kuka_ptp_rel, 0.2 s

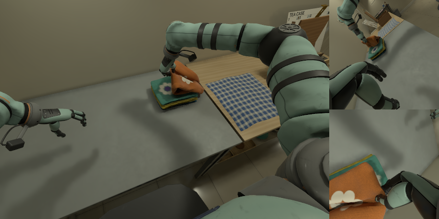R joints 85 58 -84 80 109 -73 -40, 596 -272 167, 35 -53 -78, 0 83 -56, 0, tips 16 33 104, 18 46 106, 7 45 105. L joints 38 47 -25 111 103 -93 7, 449 152 152, 0 0 -100, -35 94 0, 55, tips 12 -5 104, 18 -73 105, 3 -73 105. Torso joints 276. Base. Head -22 48. Camera 114 -29 595, 55 -25 -80, -37 -93 4

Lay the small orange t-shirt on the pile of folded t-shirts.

R: PTP_REL {A1 -0.01, A2 -2.22, A3 -0.99, A4 -0.51, A5 -1.78, A6 -0.18, A7 2.11}
L: GRIP(55.1)
